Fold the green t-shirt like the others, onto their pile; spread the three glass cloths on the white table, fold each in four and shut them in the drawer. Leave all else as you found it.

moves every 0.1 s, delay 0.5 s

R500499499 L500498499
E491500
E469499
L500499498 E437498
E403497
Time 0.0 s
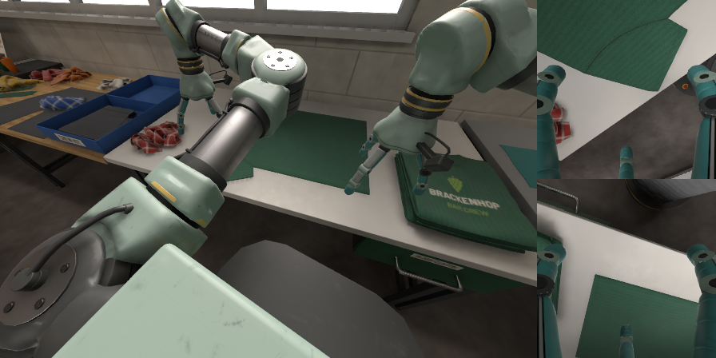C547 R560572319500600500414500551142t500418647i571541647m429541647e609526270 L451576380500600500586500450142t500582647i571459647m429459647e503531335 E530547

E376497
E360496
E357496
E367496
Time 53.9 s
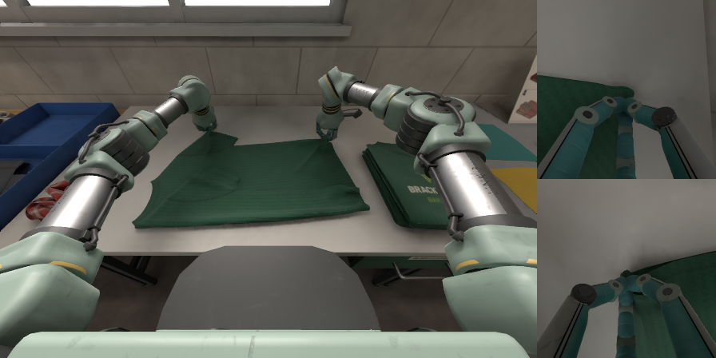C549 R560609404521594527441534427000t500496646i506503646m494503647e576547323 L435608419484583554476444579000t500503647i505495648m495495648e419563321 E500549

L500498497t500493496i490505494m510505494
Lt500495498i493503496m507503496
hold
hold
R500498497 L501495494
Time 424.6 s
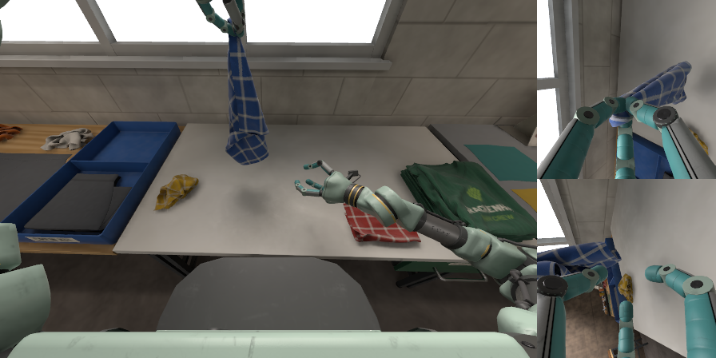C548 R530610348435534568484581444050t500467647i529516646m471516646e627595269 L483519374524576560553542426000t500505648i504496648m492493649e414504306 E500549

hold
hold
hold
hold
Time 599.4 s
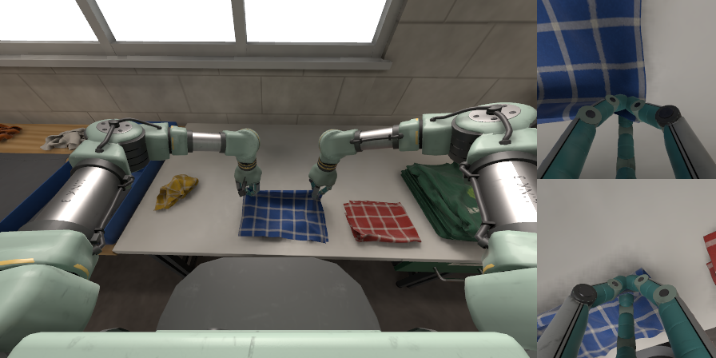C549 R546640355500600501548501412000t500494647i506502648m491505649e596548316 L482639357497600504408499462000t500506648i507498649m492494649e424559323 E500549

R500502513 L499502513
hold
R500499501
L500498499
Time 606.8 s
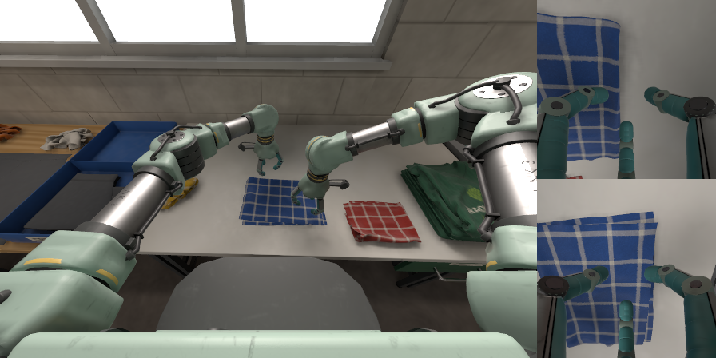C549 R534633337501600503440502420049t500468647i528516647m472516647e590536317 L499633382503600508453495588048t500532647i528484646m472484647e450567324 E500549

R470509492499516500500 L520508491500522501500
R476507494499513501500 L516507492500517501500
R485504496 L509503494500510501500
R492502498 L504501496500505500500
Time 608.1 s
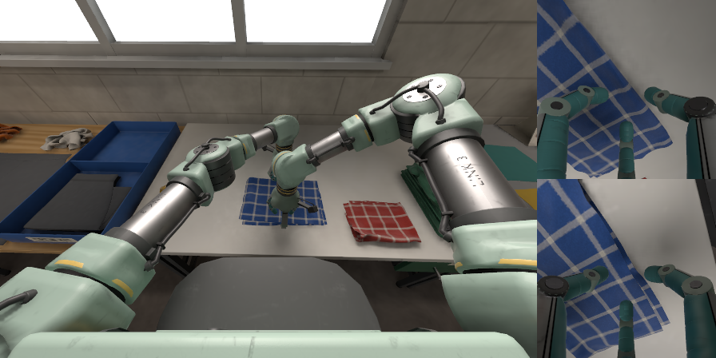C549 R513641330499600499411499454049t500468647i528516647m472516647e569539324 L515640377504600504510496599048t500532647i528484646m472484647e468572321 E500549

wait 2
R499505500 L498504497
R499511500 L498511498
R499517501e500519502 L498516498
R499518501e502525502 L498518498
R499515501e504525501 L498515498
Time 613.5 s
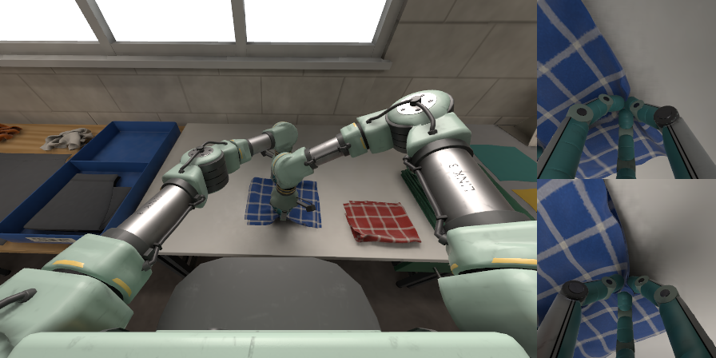C549 R513643334499600499411499454003t500488646i504503647m489504645e570544324 L514643374504600504510496599002t500505648i509494647m492494647e463573321 E500549

L499493498
hold
hold
hold
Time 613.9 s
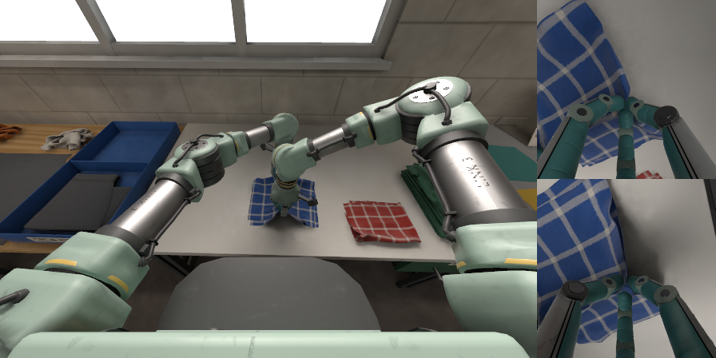C549 R513637334499600499411499453003t500488646i504503647m489504645e571540323 L514636374504600504510496599002t500505648i509494647m492494647e461570322 E500549

hold
hold
hold
L500499499
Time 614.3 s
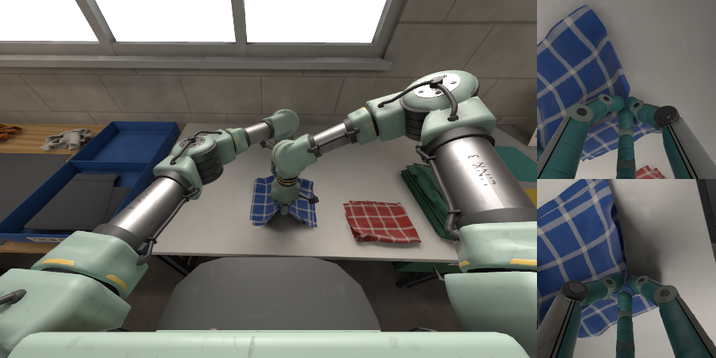C549 R513634334499600499411499453003t500488646i504503647m489504645e571538323 L514634374504600504510496599002t500505648i509494647m492494647e461568323 E500549

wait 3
L499498498
hold
R500498499 L499497498
R500493499 L499492498
R500486499 L499485498
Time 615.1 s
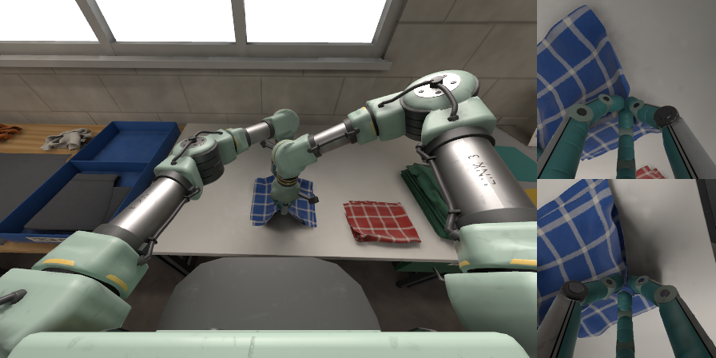C549 R513634334499600499411499453003t500488646i504503647m489504645e571538323 L514634374504600504509496599002t500505648i509494647m492494647e461568323 E500549

R499476499 L499476498
R499468499 L499468498
R499463499 L499463498
R499461499 L499460498
R500460499 L498460498e502474503
R500460499 L499460498
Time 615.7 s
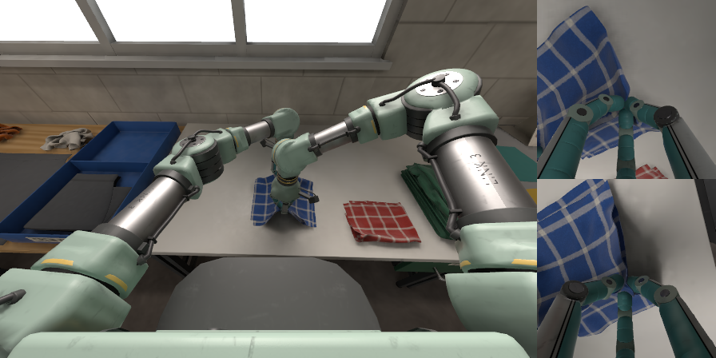C549 R513633334499600499411499454003t500488646i504503647m489504645e572537322 L514632374504600504510496599002t500505648i509494647m492494647e461568323 E500549

R500461499 L499461499
R500464499500499499500 L499463498500498500500
R504473499501494498500 L498473499501493499500
R510484501502488498500 L497483500501488498500
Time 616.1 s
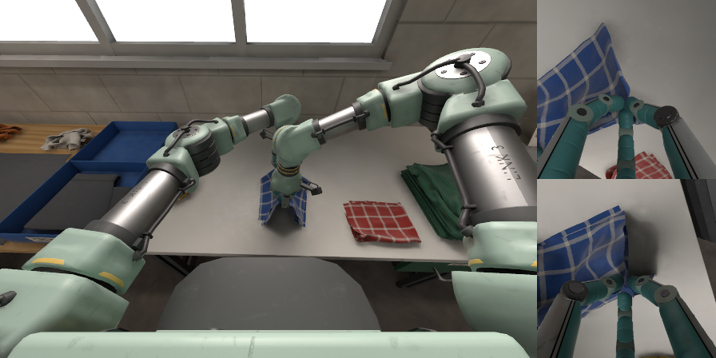C549 R513622334499600499411499454003t500488646i504503647m489504645e573529321 L514622374504600504510496599002t500505648i509494647m492494647e459562324 E500549

R517492502502484497500 L496492501502484497500
R523496504503482497500 L496496501502482497500
R525497505503481497500 L495498500503481497500
R525498505503481497500 L495497499503481496500
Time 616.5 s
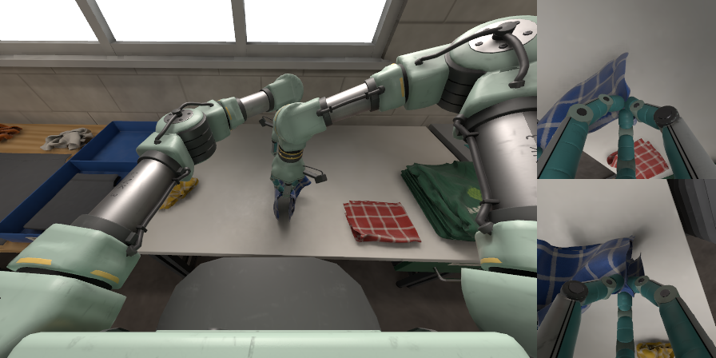C549 R513610334499600499412499453003t500488646i504503647m489504645e574521318 L514610374504600504509496599002t500505648i509494647m492494647e459553324 E500549

R523497506503481497500 L496497498503481496500
R522498506503481496500 L496497498503481496500
R521497507503481496500 L496497497503481497500
R521497508503481497500 L497497497502481497500
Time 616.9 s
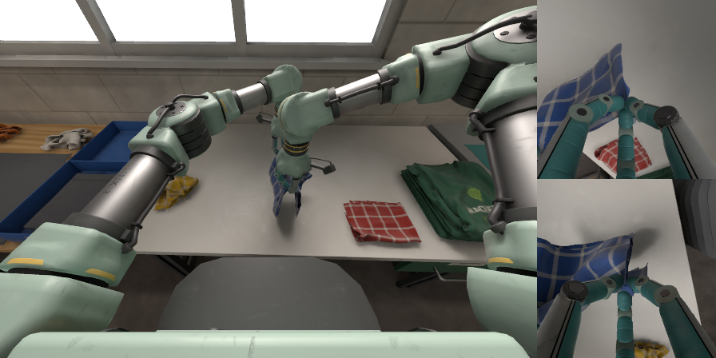C549 R517606335502600502420503441003t500488646i504503647m489503645e578519316 L514606375505600507494494600002t500505648i509494647m492494647e457550325 E500549

R521497509504481497500 L497497497502481496500
R521497509504481497500 L498497496502481496500
R520497509504481497500 L498497495503481496500
R519497510503481497500 L498497494503481497500
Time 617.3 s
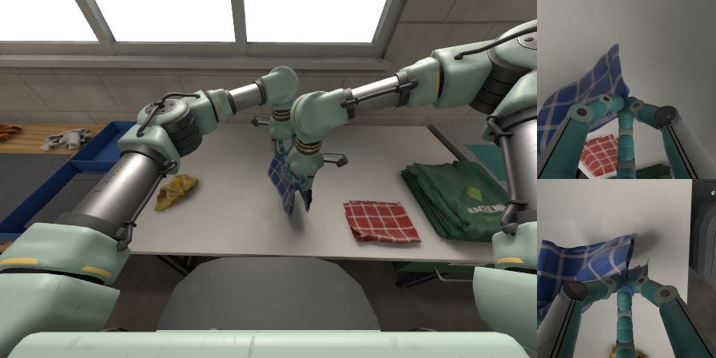C549 R525606338504600506434507425003t500488646i504503647m489503645e585521314 L512605375508599511472491596001t500505648i509493647m492494647e452550325 E500549

R519497511503481497500 L498497493503481497500i471518476
R519498511503481497500 L499497493503482497500
R519497512503481496500 L499497493503482496500
R518497512504481496500 L500497492502481496500
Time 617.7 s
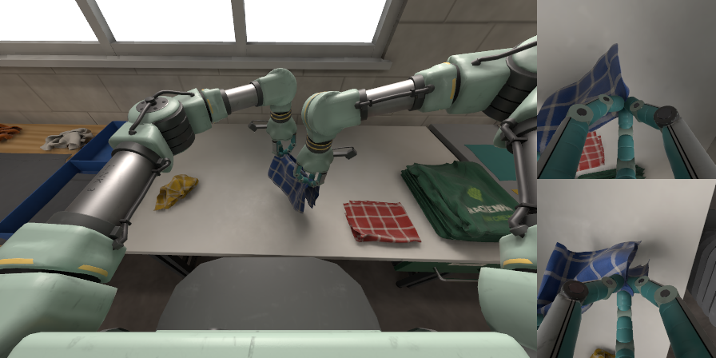C549 R533605341506599511454513412003t500488646i504504647m489503645e593524312 L512605375509598516450490586001t500505648i509493647m492494647e448548325 E500549

R517497513504481497500 L500497491502481496500e500491500
R516497513504481497500 L501497491502481497500
R516497513503482497500 L502497491503481497500
R516497514503482497500 L503497491503481497500
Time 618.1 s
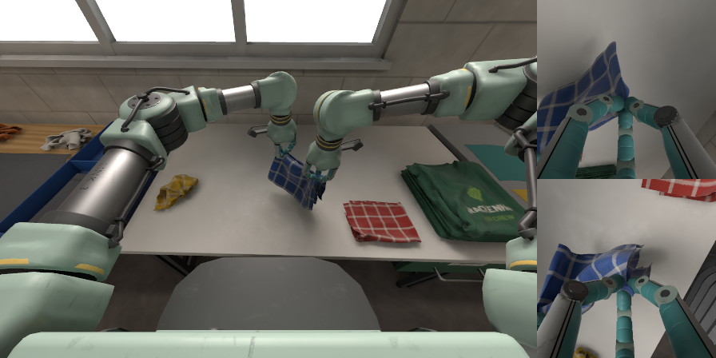C549 R539605345506599515472516405003t500488646i504504647m489503645e598526310 L511604373508598521435489575001t500505648i509493647m492494647e446546325 E500549

R515497514503481497500 L504497490503481496500
R514497515503481497500e510509495 L504496490503481496500
R513497515504481497500 L504497490502481496500
R512497515504481497500 L505497490502481497500
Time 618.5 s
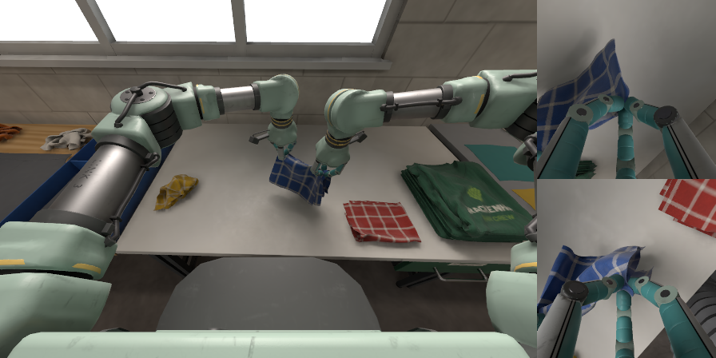C549 R545604349506598520494521402003t500489646i503504647m489502645e603530308 L512604371507597525420491559001t500505648i509493647m492494647e444543325 E500549

R512497515504481497500 L506497490502481497500
R511497515503482497500 L507497489502482497500
R510497513503484497500 L506497490502484497500
R507498510502487497500t500521487 L504498492502488498500
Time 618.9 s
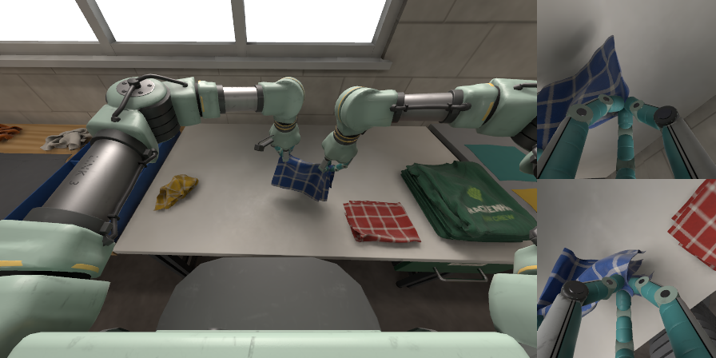C549 R550604354505597524515523404003t500489646i503504647m489502644e607533306 L513603369505595529409492541001t500505648i509493647m493494647e445540325 E500549

R503498505 L502498495501492498500
L500498497501496499500
R499498500501499500500 L499498498
hold
